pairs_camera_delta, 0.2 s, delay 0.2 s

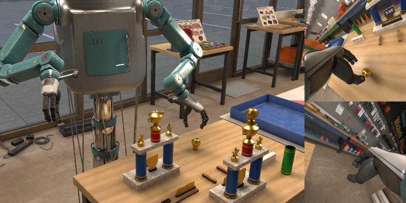R -331 53 1118, 10 99 4, 4 4 -100, 34, tips 15 22 124, 21 71 125, 4 72 125. L 192 108 1515, 0 93 37, -99 -6 13, 53, tips 15 -13 124, 21 -81 125, 4 -81 125. Base. Camera 781, 1 -93 -36

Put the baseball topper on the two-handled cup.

R: position x=+0 y=+0 z=+0 grip=+1 thumb thumb_x=+0 thumb_y=+0 thumb_z=+0 index index_x=+0 index_y=+0 index_z=+0 middle middle_x=+0 middle_y=+0 middle_z=+0 | L: position x=-1 y=+45 z=+26 rotation rx=-0.1 ry=-2.0 rz=-0.3 grip=+1 thumb thumb_x=+0 thumb_y=+0 thumb_z=+0 index index_x=+0 index_y=+0 index_z=+0 middle middle_x=+0 middle_y=+0 middle_z=+0
